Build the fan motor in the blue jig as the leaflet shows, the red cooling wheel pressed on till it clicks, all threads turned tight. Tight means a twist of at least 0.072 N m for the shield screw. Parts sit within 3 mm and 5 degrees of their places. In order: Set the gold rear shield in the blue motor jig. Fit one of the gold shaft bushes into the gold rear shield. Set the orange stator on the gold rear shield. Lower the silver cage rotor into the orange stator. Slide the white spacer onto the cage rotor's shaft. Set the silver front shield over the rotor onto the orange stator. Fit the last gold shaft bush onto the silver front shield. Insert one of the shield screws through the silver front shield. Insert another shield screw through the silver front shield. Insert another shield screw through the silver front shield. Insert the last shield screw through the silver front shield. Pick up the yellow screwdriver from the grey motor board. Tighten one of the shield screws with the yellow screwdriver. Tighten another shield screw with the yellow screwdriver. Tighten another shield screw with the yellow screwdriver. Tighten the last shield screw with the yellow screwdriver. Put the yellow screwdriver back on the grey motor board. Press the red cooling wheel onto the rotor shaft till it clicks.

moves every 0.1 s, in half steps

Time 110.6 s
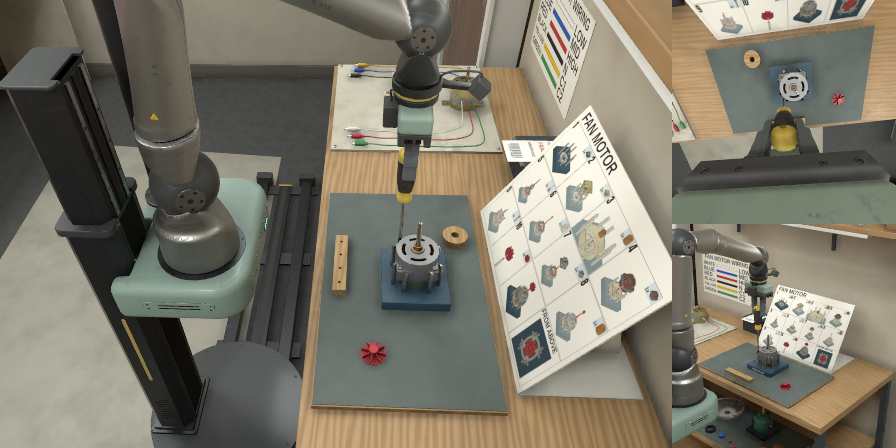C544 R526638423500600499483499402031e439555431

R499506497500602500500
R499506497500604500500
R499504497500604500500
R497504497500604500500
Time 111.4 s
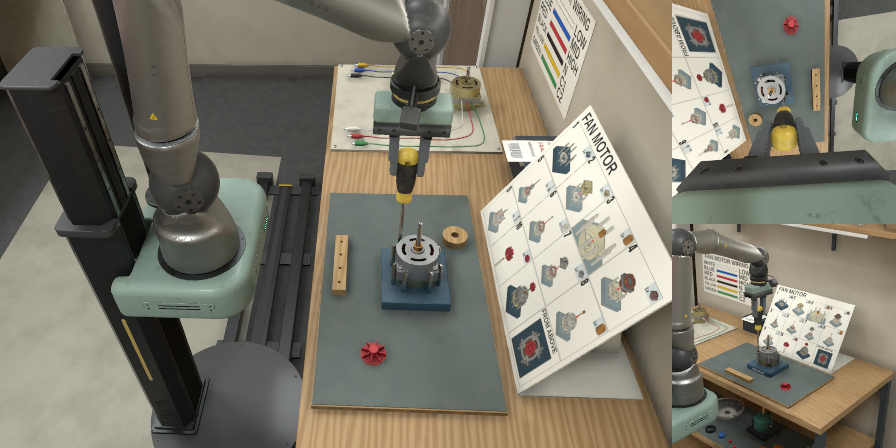C544 R525638422499600500402499519031e439555431

R497504501498604499500
R497504501498604499500
R497504501500604500500
R497504501500602500500
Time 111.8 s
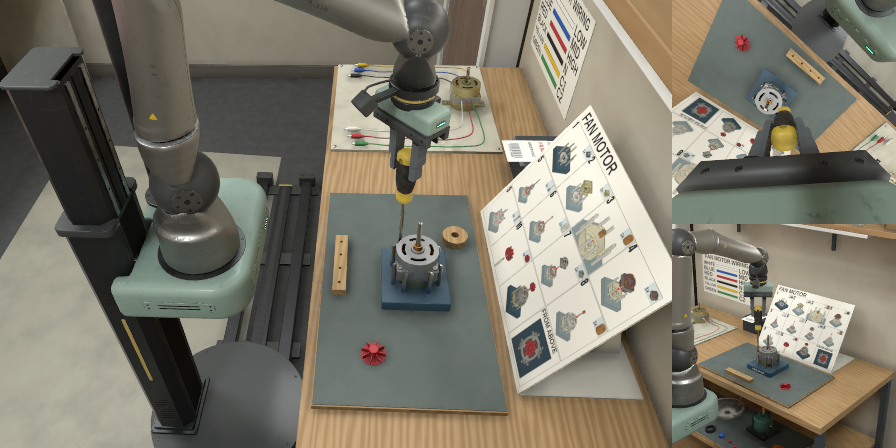C544 R525638423499600500444500583031e438555431

R497504501498592499500
R499504502498574499500
R500504500500544500500
hold
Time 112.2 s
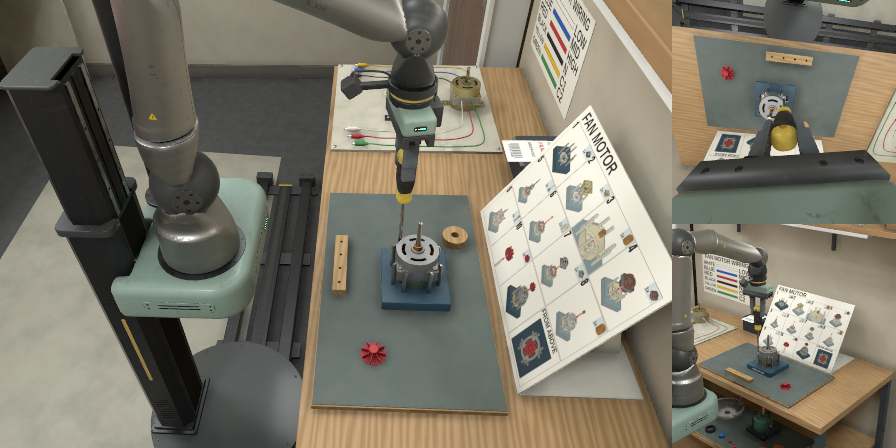C544 R524638423499600500486500599031e438555431

hold
R500498500499494502500
R500490500499486502500
R500490500500474500500
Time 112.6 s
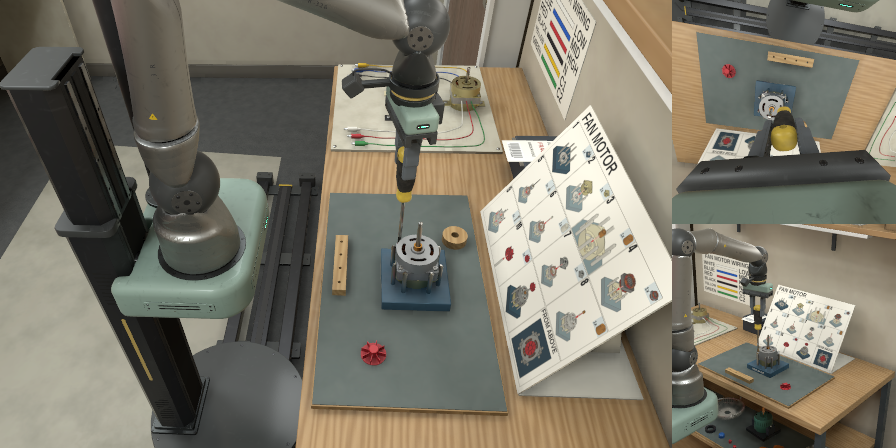C544 R524637423499600500479500598031e438555431

R501496498500458500500
R501500496500430500500
R501500498500404500500
R501500498500394500500
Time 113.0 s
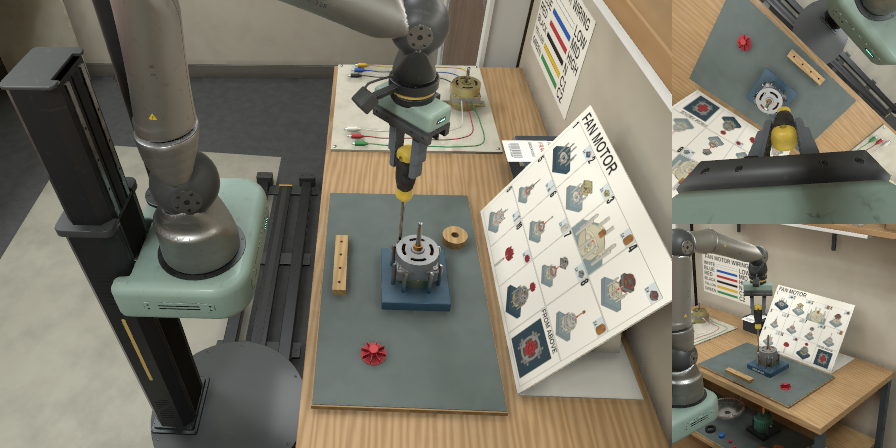C544 R524637423499600499427500569031e438555431

R503500499502392501500
R503500499502392501500
R503498499500392500500
R504498499500392500500
